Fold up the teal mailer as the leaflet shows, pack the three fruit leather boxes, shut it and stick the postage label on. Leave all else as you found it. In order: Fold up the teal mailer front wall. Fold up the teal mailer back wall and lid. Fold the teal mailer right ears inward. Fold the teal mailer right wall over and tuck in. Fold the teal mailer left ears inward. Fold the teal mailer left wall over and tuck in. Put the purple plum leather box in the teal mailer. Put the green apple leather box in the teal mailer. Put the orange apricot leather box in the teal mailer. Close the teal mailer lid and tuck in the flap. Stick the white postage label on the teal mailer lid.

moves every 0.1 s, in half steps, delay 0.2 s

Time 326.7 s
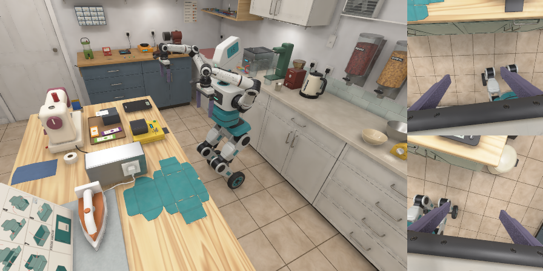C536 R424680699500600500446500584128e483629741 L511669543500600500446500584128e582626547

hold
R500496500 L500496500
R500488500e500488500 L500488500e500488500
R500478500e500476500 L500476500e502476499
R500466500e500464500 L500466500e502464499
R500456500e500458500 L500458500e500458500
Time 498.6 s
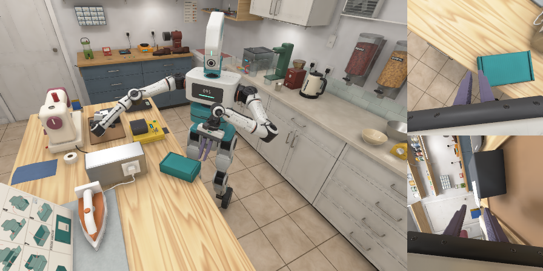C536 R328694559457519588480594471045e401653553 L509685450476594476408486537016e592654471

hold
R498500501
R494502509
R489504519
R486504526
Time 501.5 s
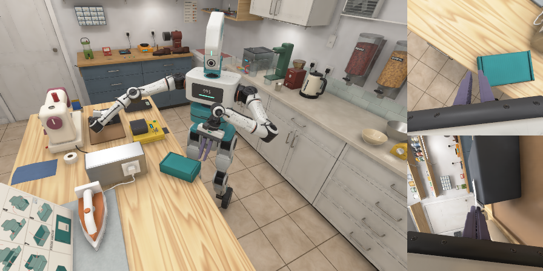C536 R320696573458518589480594472000e397654561 L509685449476594476408486537016e592654471

R499502498
hold
hold
hold
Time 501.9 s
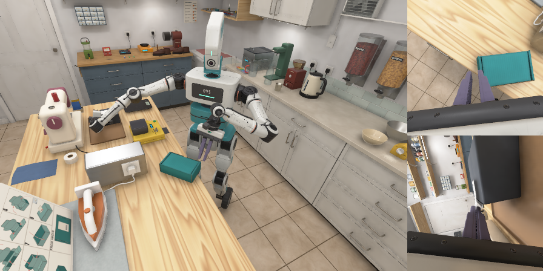C536 R320697573458518589480594472000e397654561 L509685450476594476408486537016e592654471

R499490503496502500500
R501480502491504504500
R501476502491504504500
R500474500491502504500e489468512
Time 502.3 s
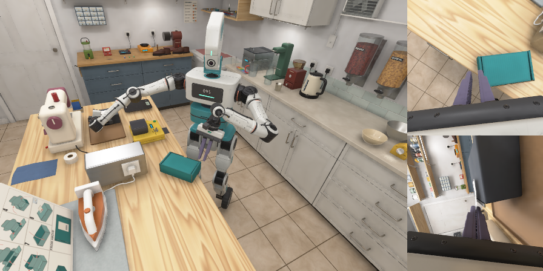C536 R320695573459519589479593470000e397653562 L509685449476594476408486537016e592654472

R501464497493504504500
R502454499495504503500
R501454497495504503500
R501460497
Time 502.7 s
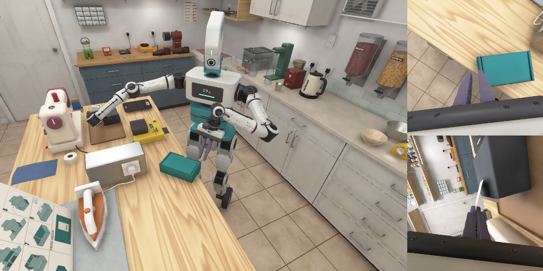C536 R320688573461524589475590465000e394646564 L509685450476594476408486537016e592654472

R502476499
R500492500
hold
R500500500501500502500
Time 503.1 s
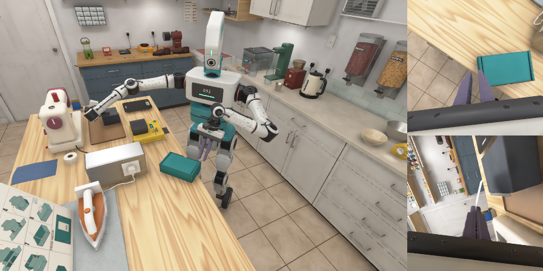C536 R320681573462525589474589463000e393642567 L509685450476594476408486537016e592654472

hold
R500500500
R498498497500498500500
R489484486506488501500
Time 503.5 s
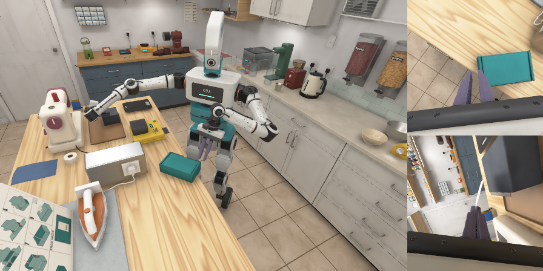C536 R320681573461524589473589464000e393642567 L509685449476594476408486537016e592654472

R479464471510472505500
R470440446517450508500
R466422422522434512500
R483426397519428514500
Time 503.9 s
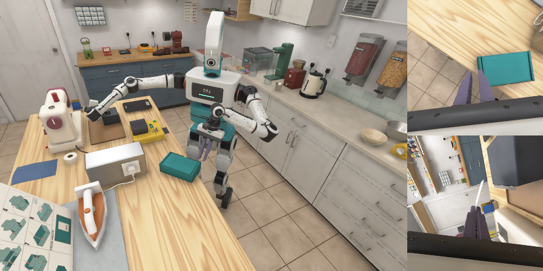C536 R317676568448519583477591465000e392639569 L509685449476594476408486537016e592654472

R507440377514426515500
R526450370510428515500e494498547
R536456370505432516500
R542460369503434515500
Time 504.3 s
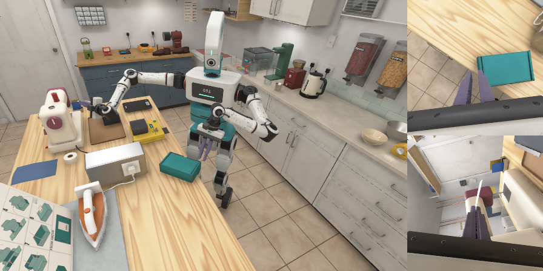C536 R315661544410502544486593466000e390631581 L509685449476594476408486537016e592654472

R545460367501434513500e498506530
R557462371501434513500
R567466379501434513500
R581468386499436513500
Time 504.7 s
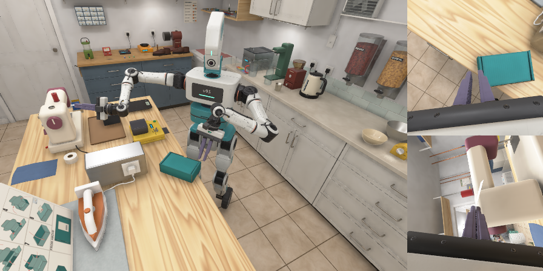C536 R325651516400492496494593463000e389632588 L509685449476594476408486537016e592654472

R594472395496440512500
R603474405495444510500
R611478414494446509500
R616482421491446508500
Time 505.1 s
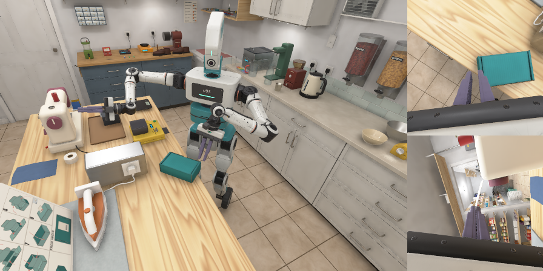C536 R344644492414482453503592460000e389633594 L509685449476594476408486537016e592654472

R618482424491448508500
R619480426493448507500
R620482428493448507500
R624486434495448508500
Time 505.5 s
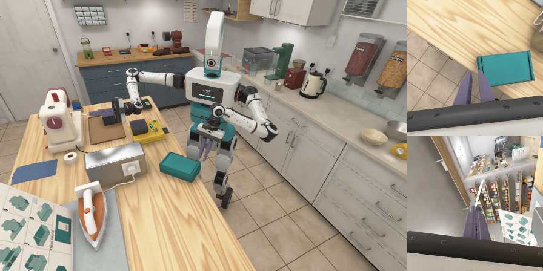C536 R370639475439474425514590458000e389634594 L509685450476594476408486537016e592654472

R628494440497446507500e500496478
R631506449499444506500e500494478
R635518458502444503500e501498476
R635530470508444502500e501504480
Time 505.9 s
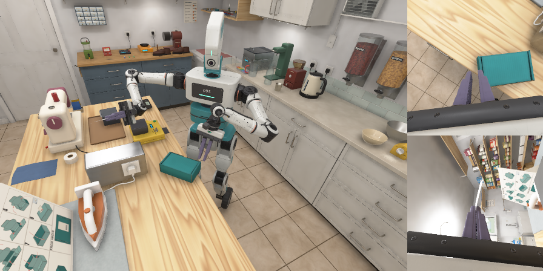C536 R398637461474468409525589462000e389634590 L509685450476594476408486537016e592654472

R636538482511444502500e501504480
R634544487511444502500e502502473
R634546490513444501500e504500462
R631554497514444503500e505496456
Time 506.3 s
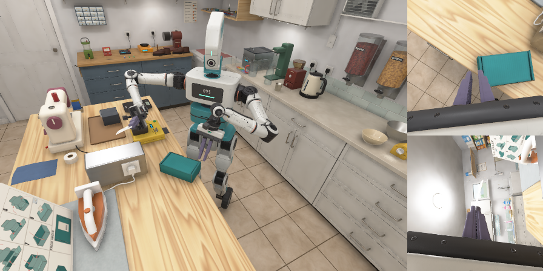C536 R428643456515473405536591480000e389634585 L509685449476594476408486537016e592654471

R624560504515446505500e510490446
R604566514514450507500e511490450
R581568522514454510500e510496460
R564572530515456512500e511498462
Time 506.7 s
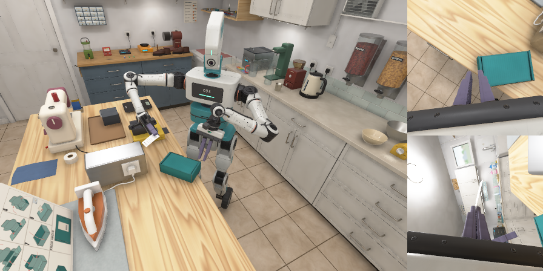C536 R456655456552484416536593505000e391634575 L509685450476594476408486537016e592654472

R558578534516458514500e513496461
R556580535516460514500e515498457
R553578535516460514500e522494445
R544566531515466512500
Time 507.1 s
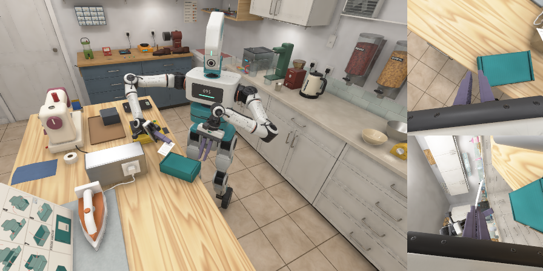C536 R470671463577498436523594525000e394633566 L509685449476594476408486537016e592654471

R532548524511474510500
R519526514
R505508504501496502500
hold
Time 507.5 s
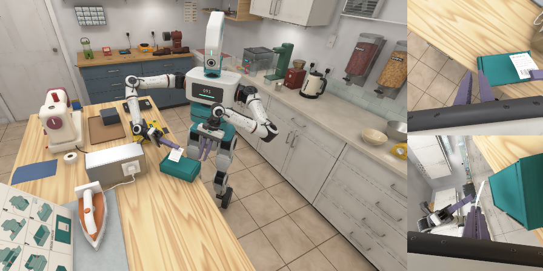C536 R478684469589509456509592537000e398632556 L509685449476594476408486537016e592654472

hold
R502518499502500503500 L483502504503500498500
R500534500502502506500 L462506508507500493500e453482490
R498542501503502508500 L430510514513502487500e415464486
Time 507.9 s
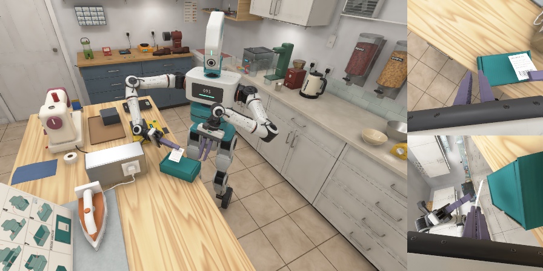C536 R478685469589510456508592537000e399632555 L509685450476594476408486537016e592654472

R498540501503502508500 L405512518517502482500e386448490
R501536502 L394512520520502480500e365454504
R502530503502500503500 L393514521520502480500e355466522
R502524503 L404522521517502482500e368478535
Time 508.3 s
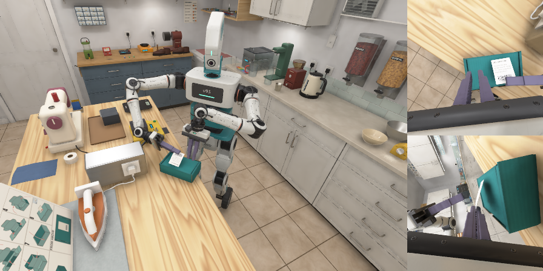C536 R478694469588516455504592539000e399635553 L492687453487598487407493537016e575647469

R500522504 L424532515511502488500e395486536
L457544511506502494500e440508524
R501502502 L484552505e484524508
L498548501
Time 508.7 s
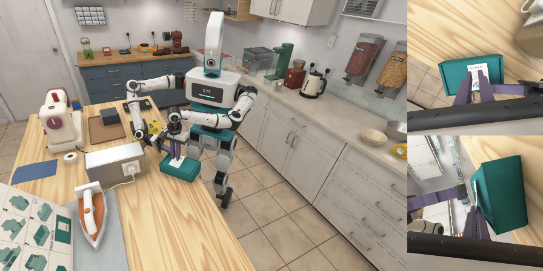C536 R479699470588517456503592540000e400637552 L474693456500600500407500537016e546641476

L500534500
L498526501500500500500
L500522500
hold
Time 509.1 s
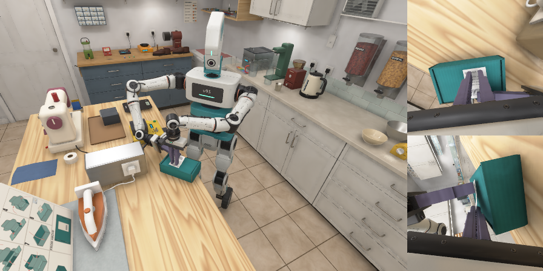C536 R479699470588517456502592540000e400638552 L473702457500600500407500538016e545646477

R500502500 L502512499
R500502500501500502500
hold
hold
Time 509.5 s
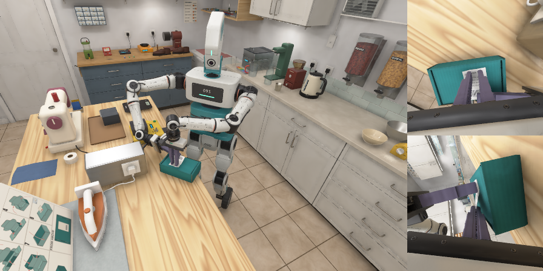C536 R479699470588516455503592539000e400638552 L473703457500600500407500538016e545647477

R499496498500500500512
R499492498
R499492498
hold
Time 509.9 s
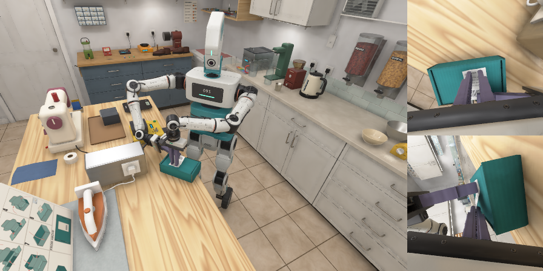C536 R479699470588516455503592539000e400638552 L473703457499600500407500538016e545647477

hold
R498500501
R503498512500496500500
R510494527502492499500
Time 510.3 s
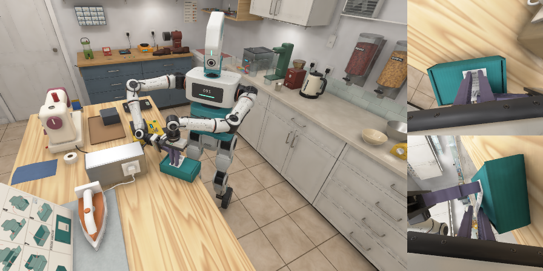C536 R479698470588517455502592539012e400637553 L473703457500600500407500538016e545647477

R510486534501490497500
R504472540500490496540
R493442548498488494540
R476414556499488491540
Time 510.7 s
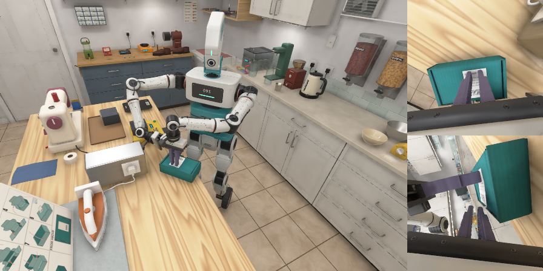C536 R480695476590516460501592540012e399635554 L473703457500600500407500538016e545647477

R447406558498492489540
R422414557497498488539
R411420555495500484500e473502603
R412428552493500485500e478524599
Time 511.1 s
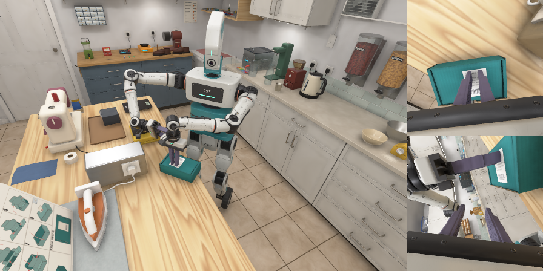C536 R472677488593509465505592538058e394627566 L473703457500600500407500538016e545647477

R428446539496500491500e489518571
R452464526498498494500e495512548
R476482511498498497500
hold
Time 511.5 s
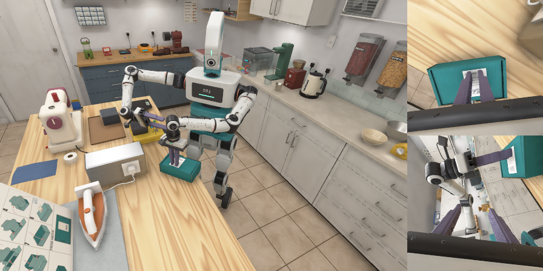C536 R456664498593500465513593535070e390628587 L473703457500600500407500538016e545647477

R499500498
hold
L500506500
L503496505
L506486513
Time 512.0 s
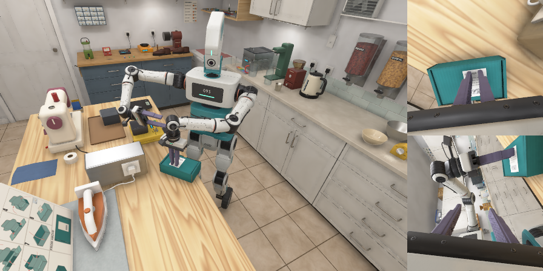C536 R454662499594499465514593535070e390629590 L473703457500600500407500538016e545647477

L509488525
L513500535
L511514524
L504518507
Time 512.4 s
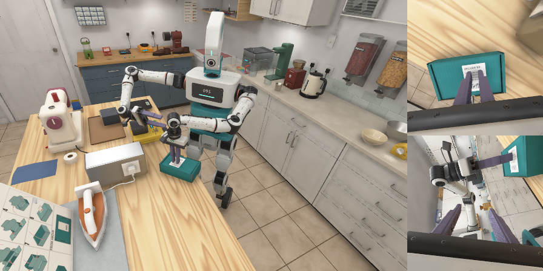C536 R454662499594499465514593535070e390629590 L474702461500600500407500538016e546647476

L500514500
L500506500
L500496500
L501486502
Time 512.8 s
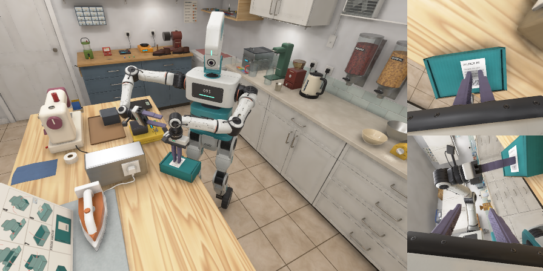C536 R454662499594499465514593534070e390629590 L475704463500600499407500538016e548649475

L506484517
L513492532
L513504527
L506512517
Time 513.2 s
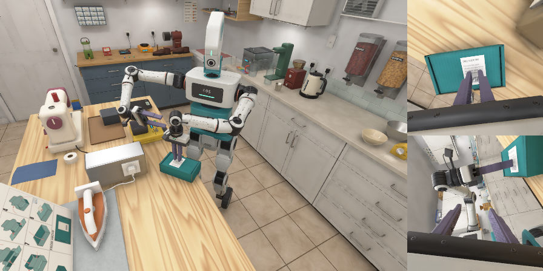C536 R454662499594499465514593535070e390629590 L476701466500600500407500538016e549649475

L503516508
L501518502
L500512500
hold
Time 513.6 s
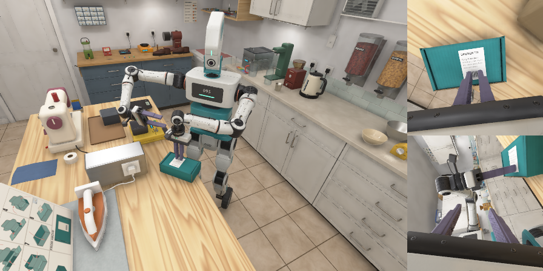C536 R454662499594499465514593535070e390629590 L478704469500600500407500538016e551651475

hold
L500490500
L504472500500500500540e504480495
L516456495498500504540e526460485
L537450491495500508540e553460478
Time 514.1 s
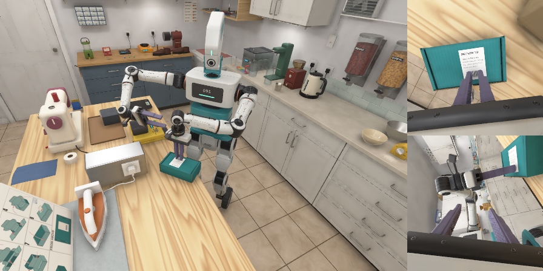C536 R454662499594499465514593535070e390629590 L478702469500600500407500538016e551651475

L564448485491498513540
L586448478487498518526
L598448475484498520500
L599450477486498519500
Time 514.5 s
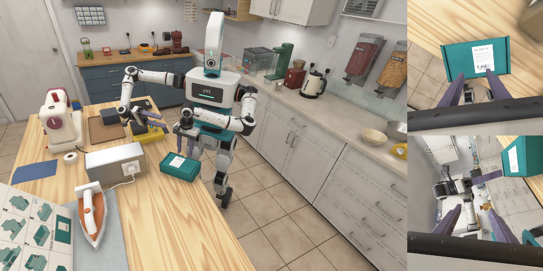C536 R454662499594499465514593535070e390629590 L488691466492600494407495537056e563644470

L595450477485498517500
L586454478486498516500
L566464484490498511500
L543478489495500508500
